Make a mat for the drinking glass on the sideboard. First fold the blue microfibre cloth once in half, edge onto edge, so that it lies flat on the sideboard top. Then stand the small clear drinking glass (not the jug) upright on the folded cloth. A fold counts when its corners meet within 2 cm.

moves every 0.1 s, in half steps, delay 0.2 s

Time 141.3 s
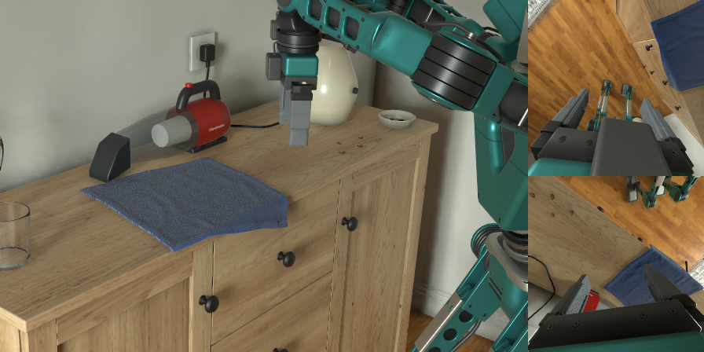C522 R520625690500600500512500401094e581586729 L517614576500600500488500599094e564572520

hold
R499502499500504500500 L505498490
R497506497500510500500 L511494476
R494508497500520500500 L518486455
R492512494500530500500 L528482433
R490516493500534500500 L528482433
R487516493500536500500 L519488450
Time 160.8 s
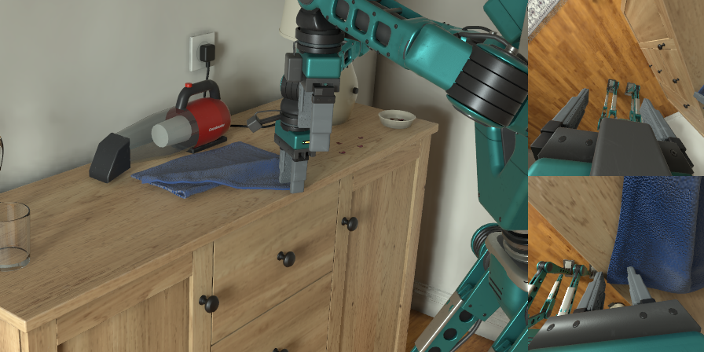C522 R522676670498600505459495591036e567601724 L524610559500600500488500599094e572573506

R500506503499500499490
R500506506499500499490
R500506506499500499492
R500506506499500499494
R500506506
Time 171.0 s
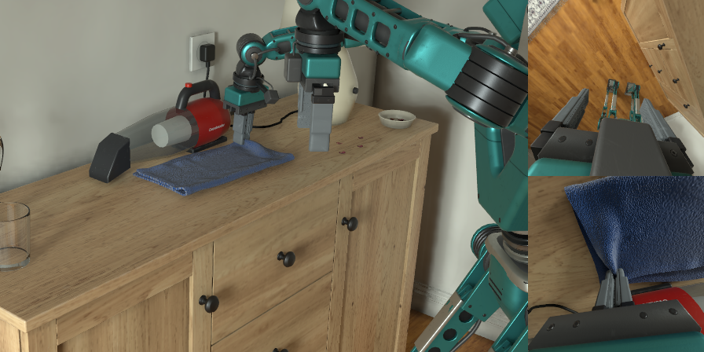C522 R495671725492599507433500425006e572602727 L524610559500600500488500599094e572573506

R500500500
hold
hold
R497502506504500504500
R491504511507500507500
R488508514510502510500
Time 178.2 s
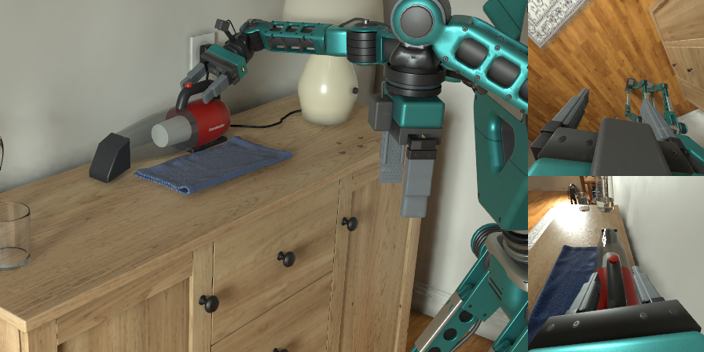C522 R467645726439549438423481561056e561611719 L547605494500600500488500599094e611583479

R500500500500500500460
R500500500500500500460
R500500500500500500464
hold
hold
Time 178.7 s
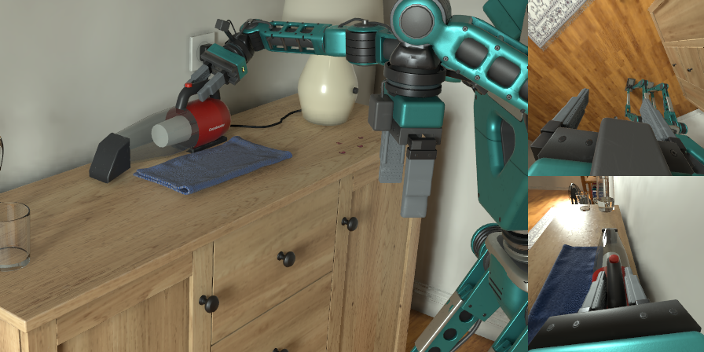C522 R467645726439549437422480560029e561611719 L547605494500600500488500599094e611583479

R500500500
R500496500
R499492501
R500484500
R500474500
R501464501500502500500
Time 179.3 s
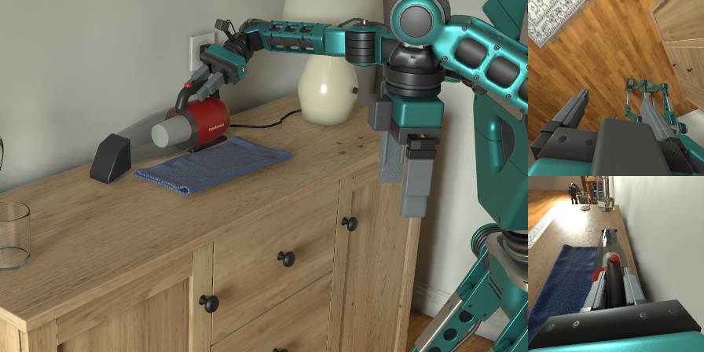C522 R467645726439549437422480560029e561611718 L547605494500600500488500599094e611583479

R501462501
R501466501
R501474501
hold
R501492501
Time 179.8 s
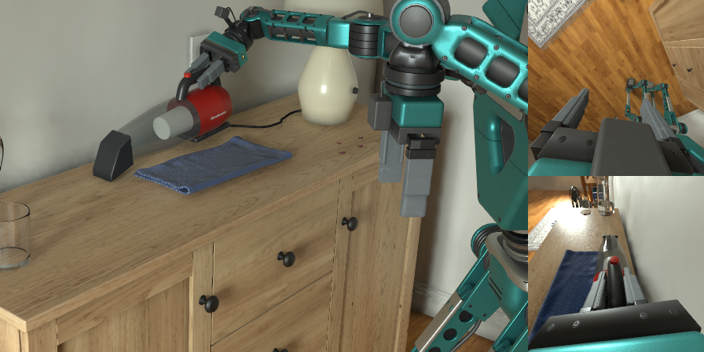C522 R467637726439549438422480560029e563607720 L547605494500600500488500599094e611583479

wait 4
R500494500
hold
hold
hold
R498492489501502499500
R494488476
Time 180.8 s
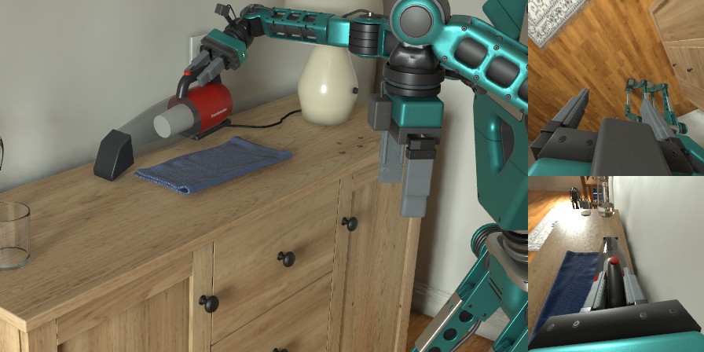C522 R467636726439549438422480560029e563607721 L547605494500600500488500599094e611583479

R491484459504502499500e518484516 Le500502500
R488482446506502497500e517480515
R488482435506502497500e517482512
R494484432506502497500
R505488424503506497500
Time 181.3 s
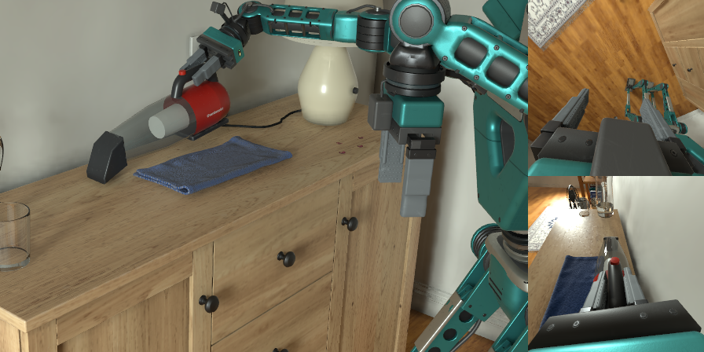C522 R465634718438552441424480561029e567604724 L547605494500600500488500599094e611583479

R517492416501508499500
R525494407501508499500
R530494403501510499500
R530494400501510499500
R530496400500508497500 L501500499
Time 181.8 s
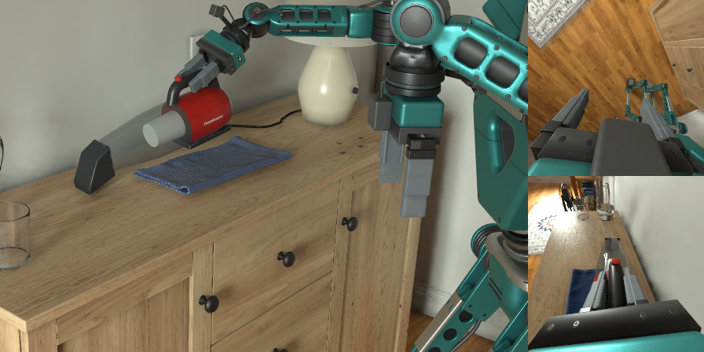C522 R466632697434554448430478568029e576601730 L547605494500600500488500599094e611583479

R527496400499508499500
R527496398499510499500e483472488
R527496398500510497500e470472479
R526498399500510497500
R527502400500512497500
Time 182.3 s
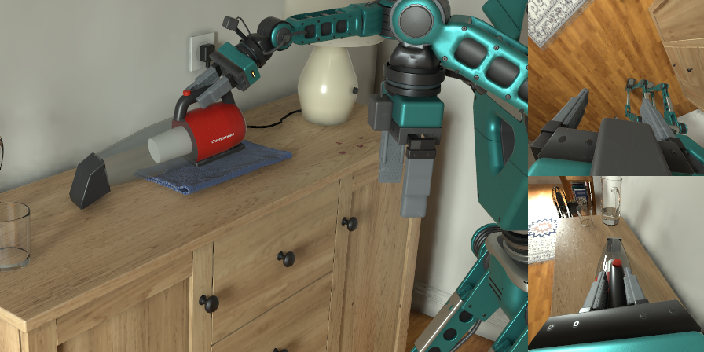C522 R472632670427554457439477576030e577597730 L547605494500600500488500599094e611583479

R529502399499512499500
R531502399499512501500
R531502399499512501500e438498443
R529504399499512501500e434490430
R527504398499512501500e432494416
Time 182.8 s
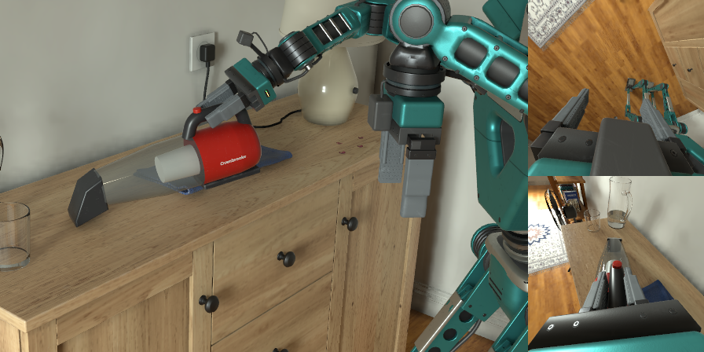C522 R479632643421553469451476584030e563594720 L547605494500600500488500599094e611583479

R527504400500512500500e436494406
R526504402499512499500e442494395
R523502404499510501500e452500394
R520502407499510501500e462502396
R515504414499510501500e472504397
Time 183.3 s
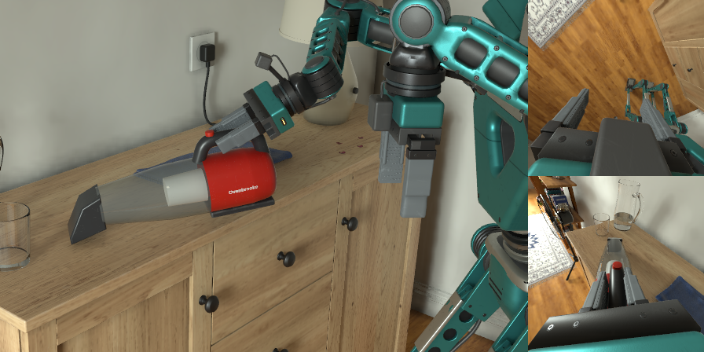C522 R486634615416551483466475591030e545593696 L547605494500600500488500599094e611583479

R514504418500506503500e482508405
R509504422500504503500e490508408
R508504427499504501500
R507502444499502501500
R505500462499502501500
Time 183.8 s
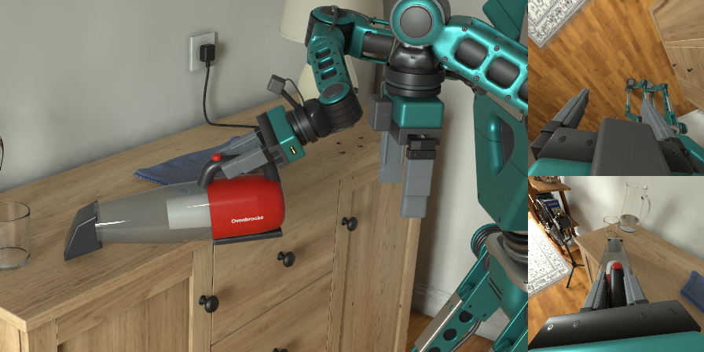C522 R489635591413548493478474594030e537594667 L547605494500600500488500599094e611583479

R502498482
R502498493
hold
R501496501501498499500
hold
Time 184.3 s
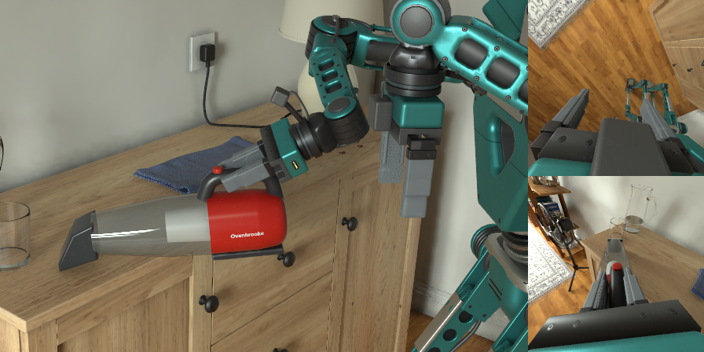C522 R490636582412547495481474595029e537596657 L547605494500600500488500599094e611583479

R501496499
R499496493501500501500
R498496486
R495496474504500502500
R494496464503498503500
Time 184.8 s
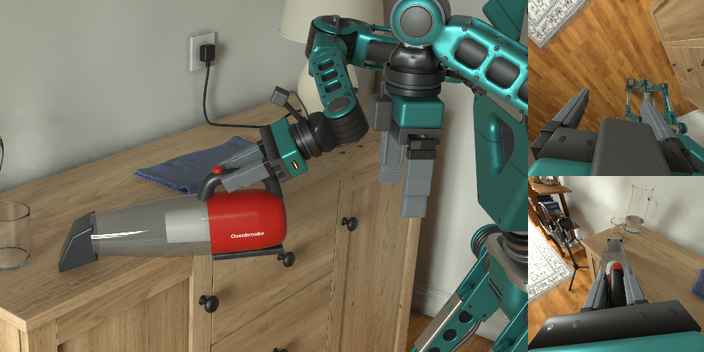C522 R490636582412547495481474595029e537596656 L547605494500600500488500599094e611583479

R493498460503496503500
R490500463503496503500
R485500467503498503500
R481502468503498503500
R477502472503498503500
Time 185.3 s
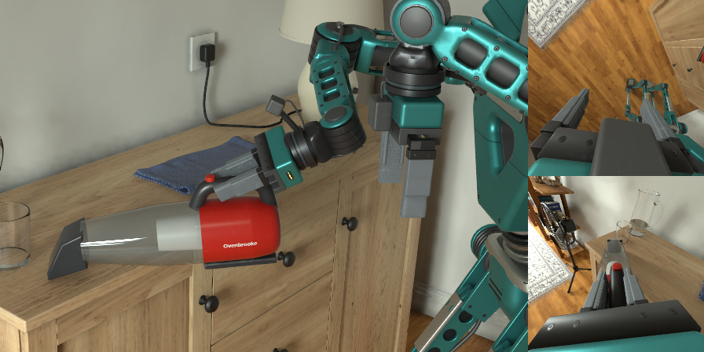C522 R487637573411545497482470594029e538597646 L547605494500600500488500599094e611583479

R474502478503498503500
R471498484
R468498486501498501500
R468496489
R468496492
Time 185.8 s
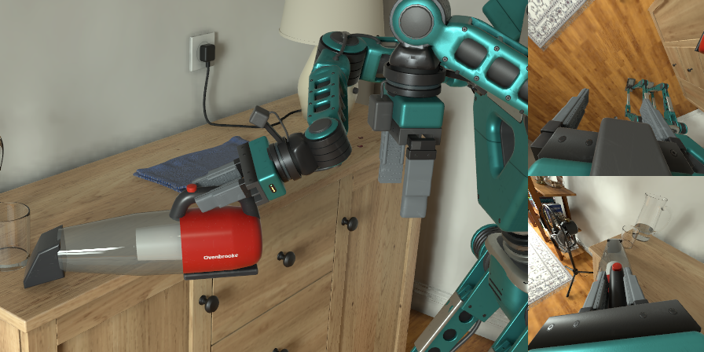C522 R480638566410543497482468593029e540600639 L547605494500600500488500599094e611583479

R466496493
R466496493
R466496496
R469496496
R473496498501502501500
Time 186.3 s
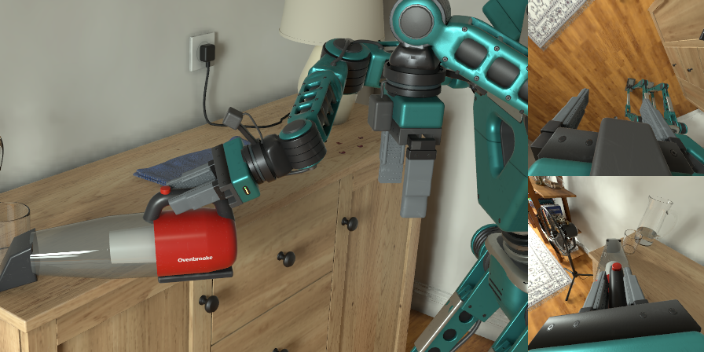C522 R470638563410543497481468593029e541602634 L547605494500600500488500599094e611583479

R482494498501506501500
R490494501501510501500
R497494506501512501500
R500496508501512504500
R500494508503514503500
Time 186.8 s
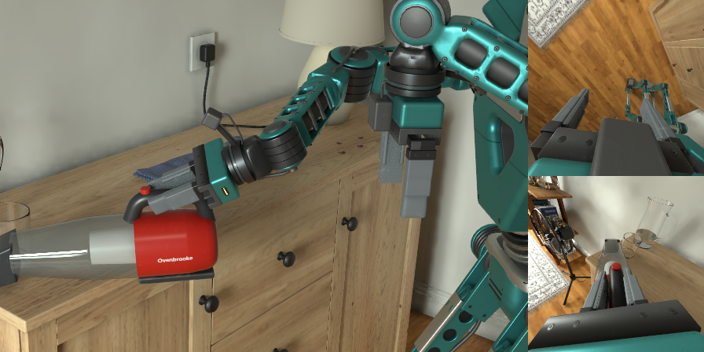C522 R463638563410543500485468594029e544604629 L547605494500600500488500599094e611583479

R501494510503516503500
R502494511503514503500
R502496511503510503500
R500494514
R500496514
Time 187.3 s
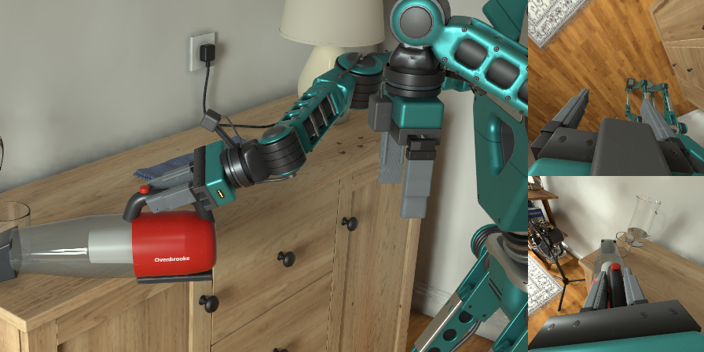C522 R463638564409541510495468594029e546605624 L547605494500600500488500599094e611583479

R500496514501504501500
R500496511
R500494508503504500500
hold
R503496503501504501500
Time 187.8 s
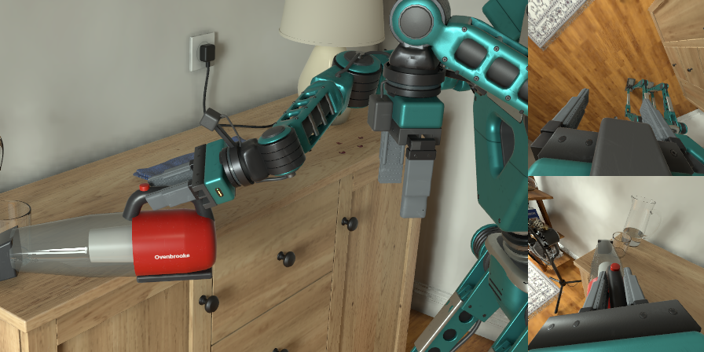C522 R463638567409541512497467594029e545605626 L547605494500600500488500599094e611583479

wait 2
R501494501
hold
R501494504501504501500
R504494507501506501500
R505494511501508501500
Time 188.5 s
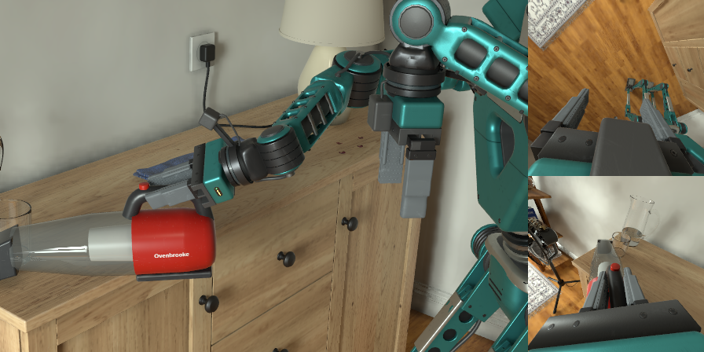C522 R462638568410541513498467594029e545605626 L547605494500600500488500599094e611583479

R507492516501510501500
R507492519501512501500
R507494519501514501500
R509494519500514503500
R511494517500514503500
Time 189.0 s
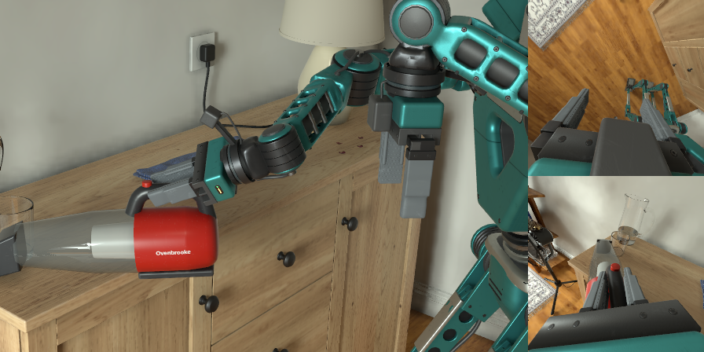C522 R463638570411541517502466594029e545604626 L547605494500600500488500599094e611583479

R509494516503512503500
R509494516503512503500
R508494514500512503500
R508494514500512503500
R507494510501510501500
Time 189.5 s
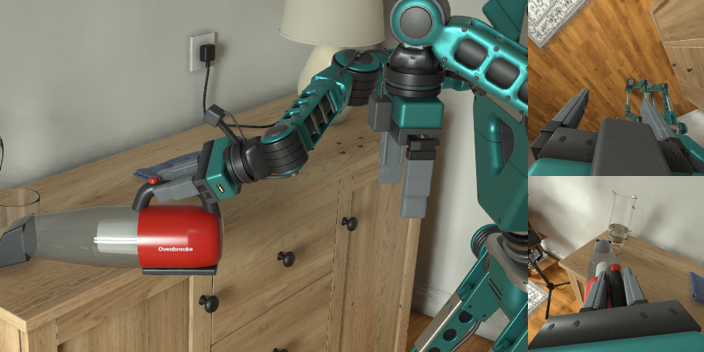C522 R465638574412541525510466594029e545604626 L547605494500600500488500599094e611583479

R507494507
hold
hold
R501496501
hold
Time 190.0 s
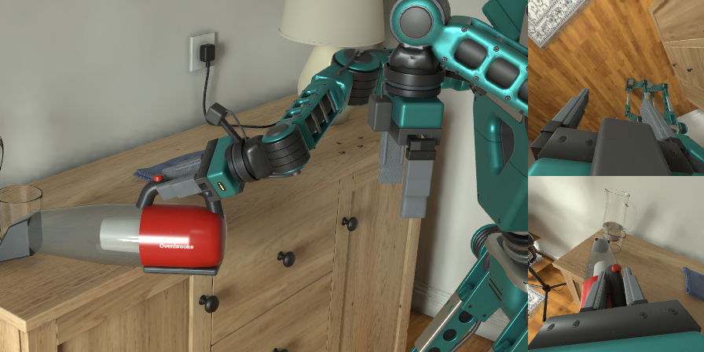C522 R467638576414542529515466593029e545604626 L547605494500600500488500599094e611583479

hold
hold
hold
R503496503
hold
hold
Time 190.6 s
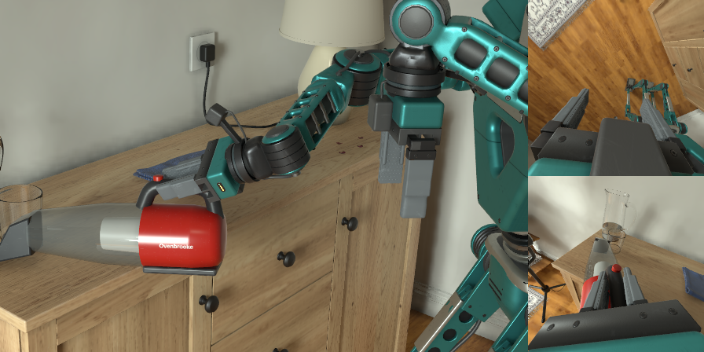C522 R467638576414541530516466593028e545604626 L547605494500600500488500599094e611583479

R501494501
hold
R503494506
R502494511501498501500
R502492523503492500500
R502492534503486500500
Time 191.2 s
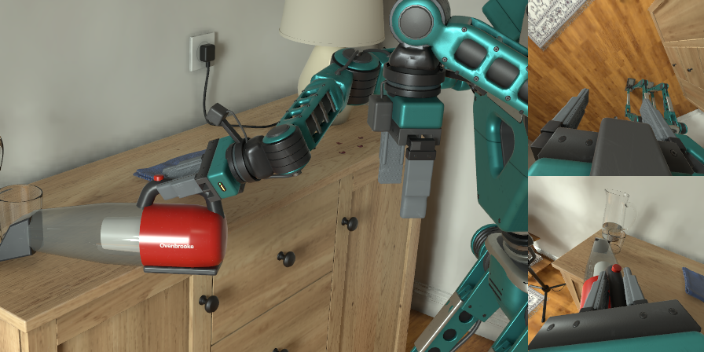C522 R467638577414541529515466593028e545604627 L547605494500600500488500599094e611583479

R502492540504484502500
R502492542506482500500
R503492544504482499500
R503492544504482499500
R500494544504482502500e493478575
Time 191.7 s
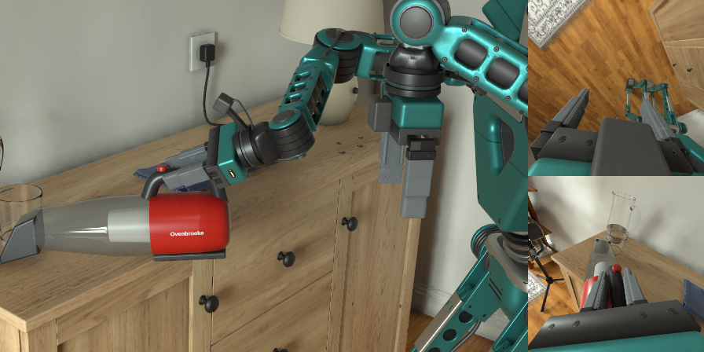C522 R467637586410541515498463593028e538600645 L547605494500600500488500599094e611583479

R497498547503480503500
R496500551503480503500
R494502552503480503500
R496502548503480503500
R497502544503482503500
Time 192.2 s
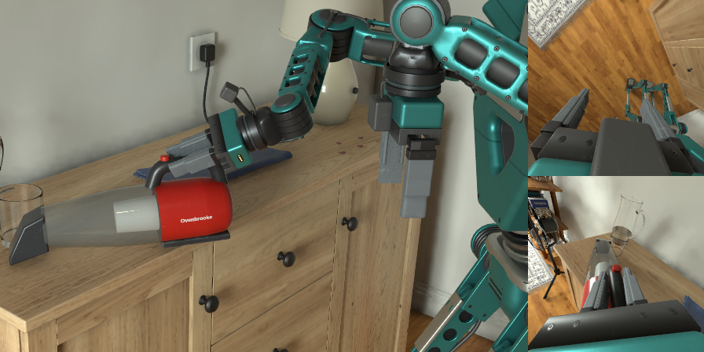C522 R467637599409540496478460589028e537595668 L547605494500600500488500599094e611583479

R500502535501488504500
R504506521500496506500
R505510511498500507500
R507510507498502507500e501506507
R507508504497502506500e500496500
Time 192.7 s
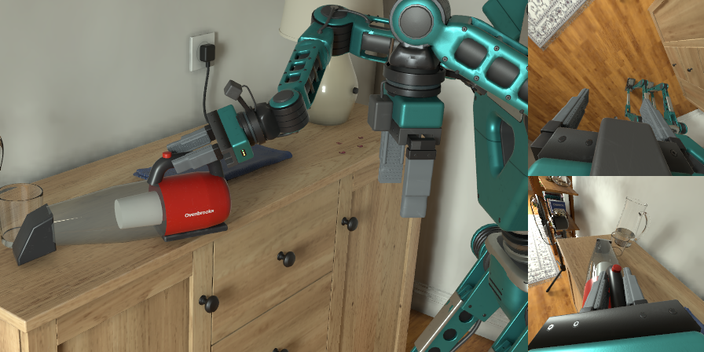C522 R467640608409537483467458585028e539596684 L547605494500600500488500599094e611583479

R506506503e500474492
Re500468486
R503506503499502501500
hold
hold
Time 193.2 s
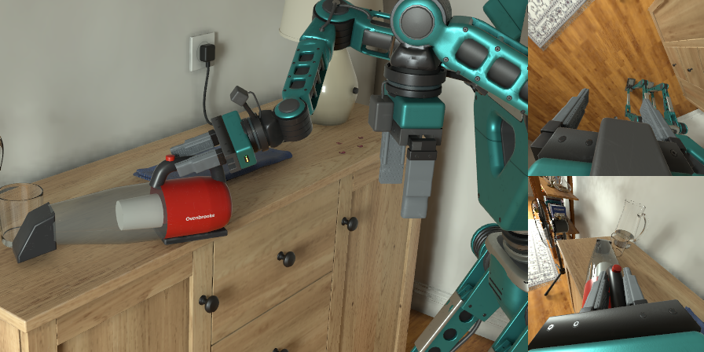C522 R468641609407534483469458585028e539593683 L547605494500600500488500599094e611583479

hold
R500498500500502500500
hold
hold
hold
R501496501500502500500
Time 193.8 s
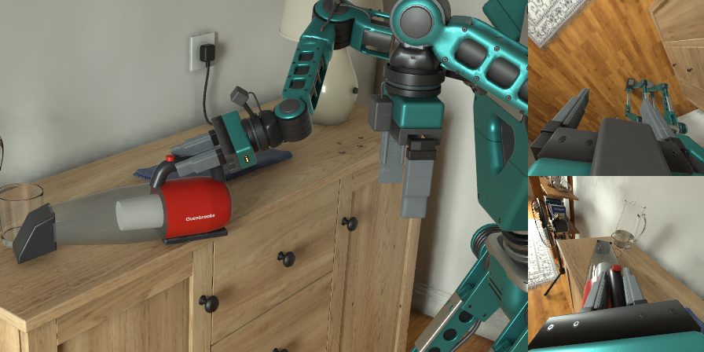C522 R468641609407534483469458585028e539593682 L547605494500600500488500599094e611583479

hold
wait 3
R500500500499500501520
hold
hold
hold
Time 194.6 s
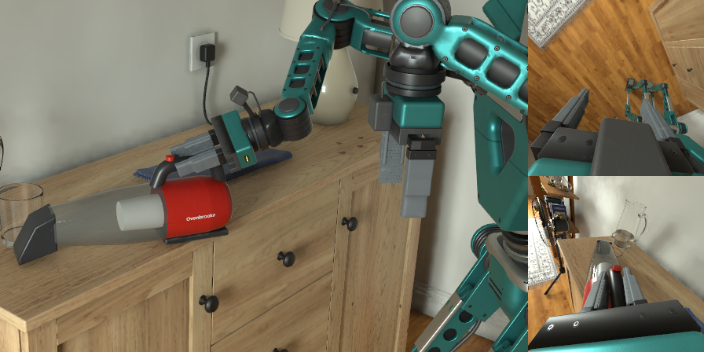C522 R468641609408534483468457585029e539592682 L547605494500600500488500599094e611583479

hold
hold
R501502501499500496500
R501506504496500490500
R501506504493502481500
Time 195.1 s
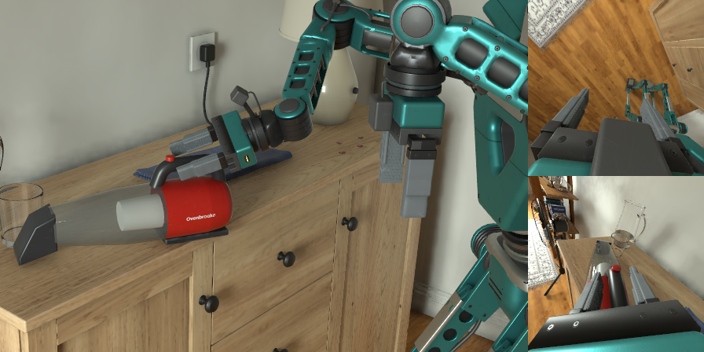C522 R468641609408534483469458585048e539593682 L547605494500600500488500599094e611583479

R501502504491504473500
R501496501491502467500
R497496500490502466500
R494498497490502466500e504476496
R493500496490502466500
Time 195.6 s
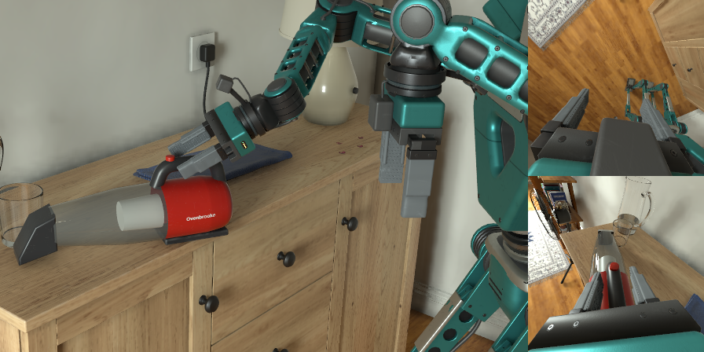C522 R468641610417553481462473589048e541590684 L547605494500600500488500599094e611583479

R493504496490502466500
R490510493491502467500
R487518493492502471500
R486522488494502479500
R486522491496502484500
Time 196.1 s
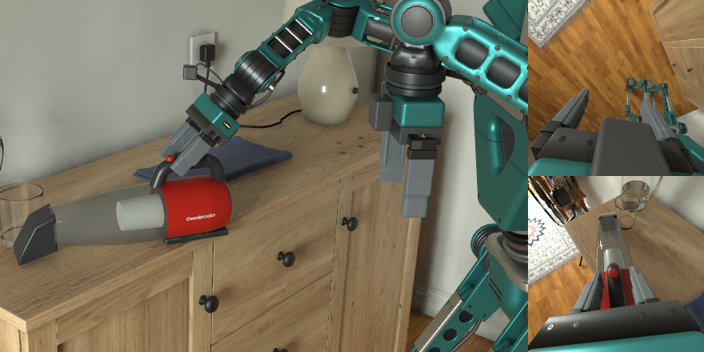C522 R466643608437574476459494591048e540587682 L547605494500600500488500599094e611583479

R492516494
R496508498
R497504500500500500500
hold
hold
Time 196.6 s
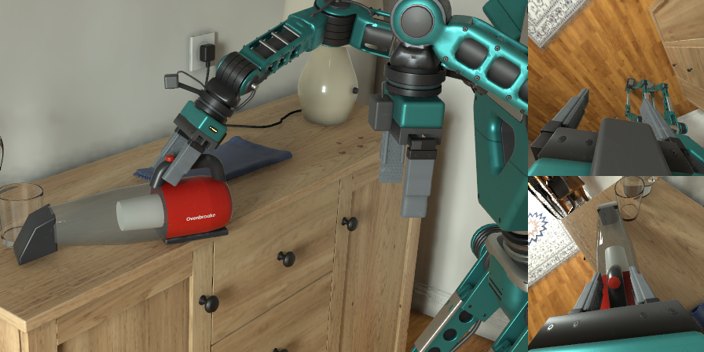C522 R463647607444579475460501592048e539590678 L547605494500600500488500599094e611583479

R500498500500500500460
R500498500500500500460
R500500500500500500460
R500500500500500500460
R500500500500500500464
hold
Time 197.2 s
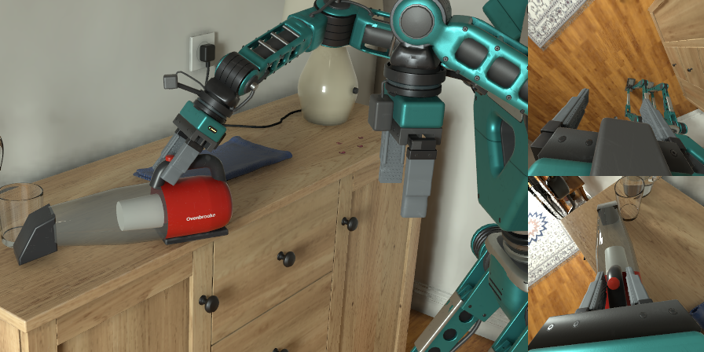C522 R463647607444579475460501592032e539591677 L547605494500600500488500599094e611583479

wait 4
R500498500
R500494500
R499490499501500499500
R497482497502500496500
R496476496502500496500
R497478494
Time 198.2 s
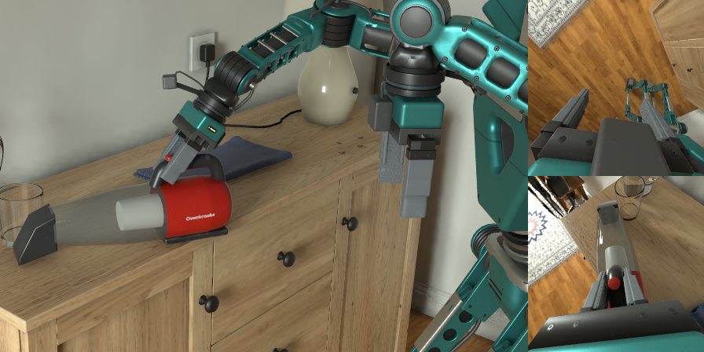C522 R463647607445580475459501591029e539591677 L547605494500600500488500599094e611583479

R500484497500500500500
R503484500
hold
R503492500
hold
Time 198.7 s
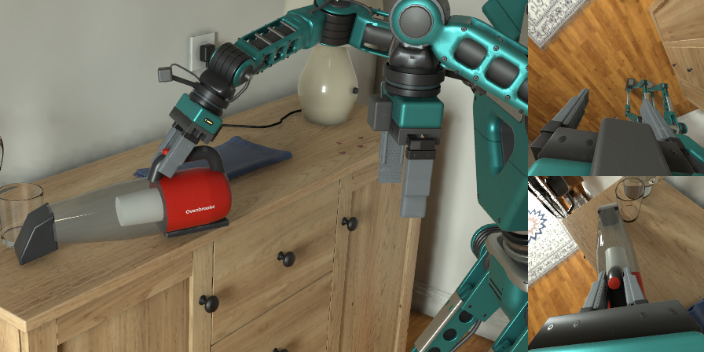C522 R462643606447581476460501592029e538590675 L547605494500600500488500599094e611583479

hold
hold
hold
R501496499
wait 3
R502494490501504499500
R501494475501510499500
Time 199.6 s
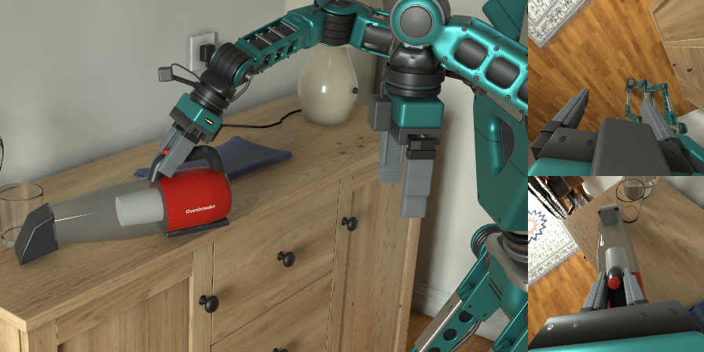C522 R462643606446581476460501592029e538589675 L547605494500600500488500599094e611583479

R498496458503516500500
R496496446504520502500
R495496442504522502500
R492494442501524501500
R487494449501522501500
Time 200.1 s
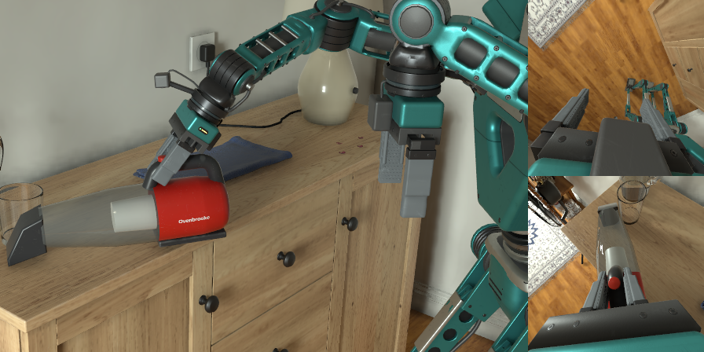C522 R461643595443581486474498596029e537589663 L547605494500600500488500599094e611583479

R486494456501520501500
R490494471501518501500
R495492486501516501500
R499492501501514501500
R503494509501514501500
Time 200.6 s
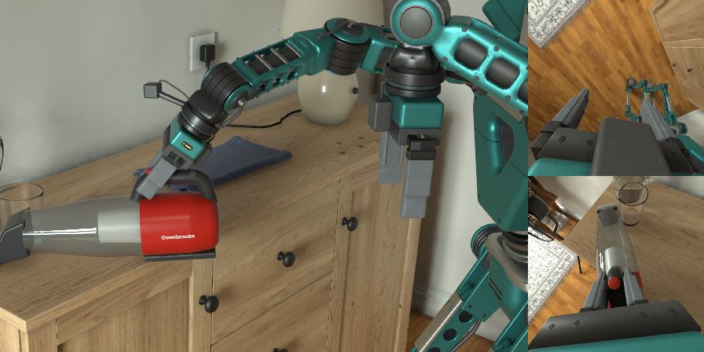C522 R458643583441581498493497600029e540594639 L547605494500600500488500599094e611583479

R504494513503516500500
R505492514503516500500
R507494513503516500500
R507494513501518501500
R508494509500516500500
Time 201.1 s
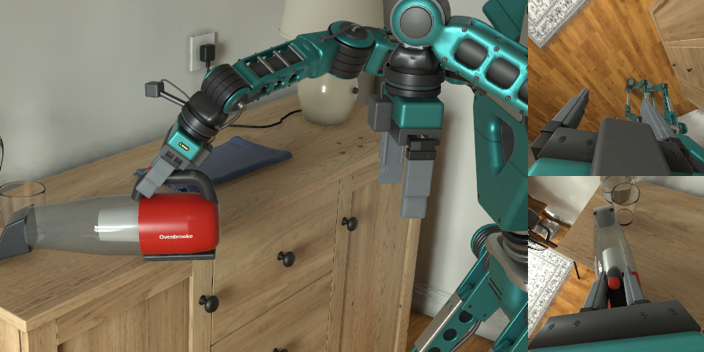C522 R458643585441581506506497600029e542594635 L547605494500600500488500599094e611583479

R507492510500514500500
R507494510501514501500
R507494510501514501500
R507492507503512500500
R505492506
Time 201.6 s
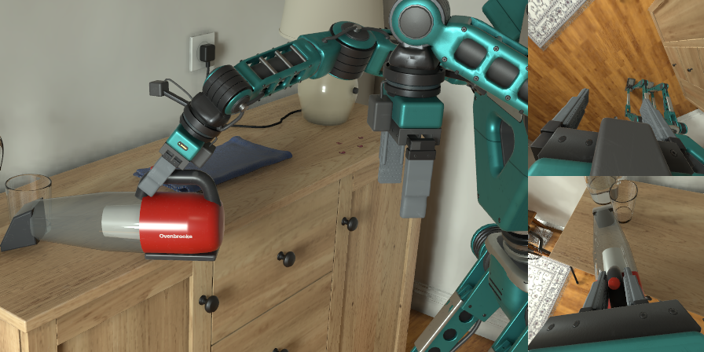C522 R460643587442581512517497599029e542594634 L547605494500600500488500599094e611583479

R504494504501506501500
hold
hold
hold
hold
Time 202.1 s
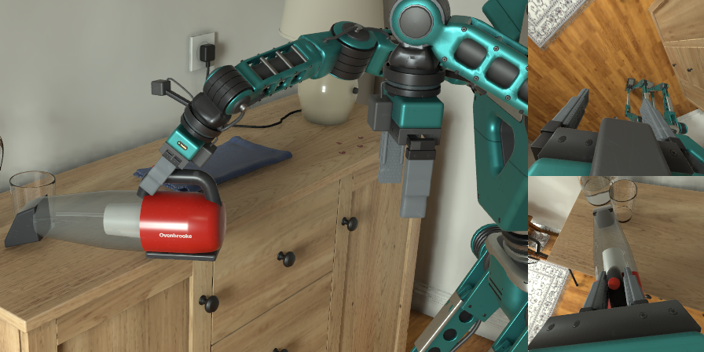C522 R460643588443581514521497598029e542594633 L547605494500600500488500599094e611583479

hold
R500494503503500500500
R496492507504498499500
R494490511506498497500
R494492514
R497492517504504499500
R501494521503508500500
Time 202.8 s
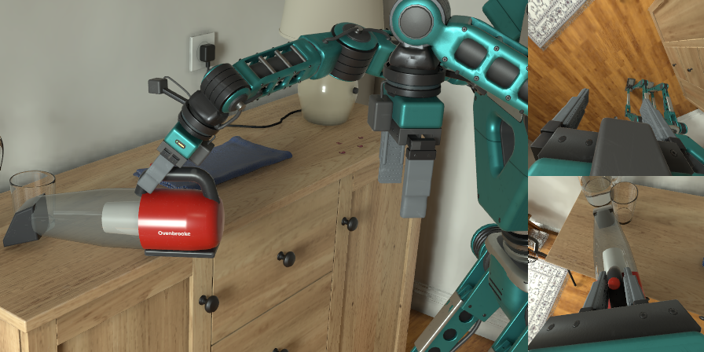C522 R459643589443581515519495598029e543595632 L547605494500600500488500599094e611583479

R505492523503514500500
R505492523504516502500
R505492520504516502500
R505492520501516501500
R506492521501518501500
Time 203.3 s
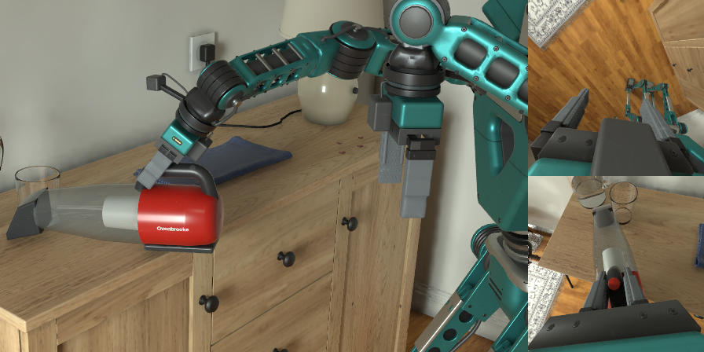C522 R459643593445581519524494597029e542594634 L547605494500600500488500599094e611583479

R507492519501516501500
R508492514501514501500
R514492512503512500500
R525492509503506500500
R537492507503500500500
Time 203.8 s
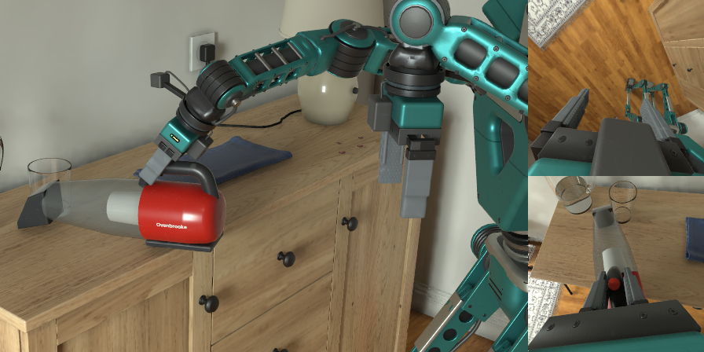C522 R459643598447581525535494593029e542594635 L547605494500600500488500599094e611583479

R548490510501496499500e493458548
R556490519500492500500e491454561
R561490539500486500500e494452588
R563490559500482497500e501454606
R557492575499480496500e508462613
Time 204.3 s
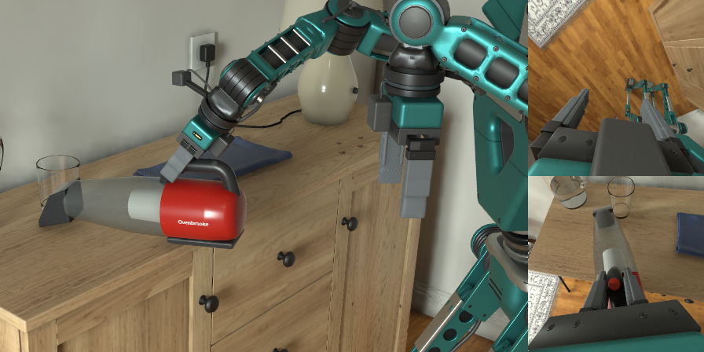C522 R469642601446581524533494594029e540585648 L547605494500600500488500599094e611583479

R546492583497480497500e516472617
R530492593497480497500e523484615
R517490597499480499500e530494614
R511490599500480497500e538502607
R505490599500482497500e544508602
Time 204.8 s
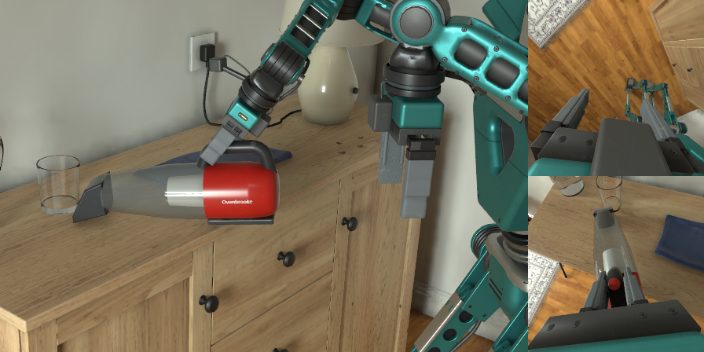C522 R483641621444582509512497599029e544576681 L547605494500600500488500599094e611583479

R496492597499482499500e547516593
R486492596497482500500e548522584
R477494596497484500500e546524569
R469492595499484501500e541524555
R465492594499482501500e537522545
